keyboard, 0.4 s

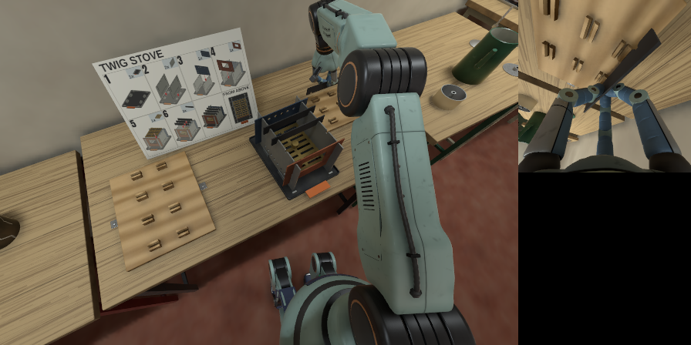R 252 539 670, 31 94 14, -45 1 89, 0, tips 0 -8 146, 5 5 145, -5 5 145. Camera 615, 0 88 47, 100 0 0

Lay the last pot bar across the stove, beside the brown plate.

> a22 r74 s56 q1 z39
